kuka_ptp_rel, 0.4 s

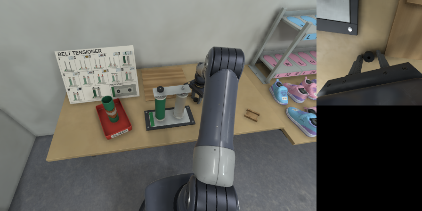R joints 18 63 61 0 55 -132, 606 -174 14, 0 -1 -100, 91 42 -1, 44. Torso joints 469. Base. Head -8 51. Camera 17 142 729, 62 -9 -78, -14 -99 0

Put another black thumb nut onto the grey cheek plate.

PTP_REL {A1 -0.02, A2 -0.01, A3 -0.01, A4 -0.02, A5 0.07, A6 0.02}
GRIP(19.6)
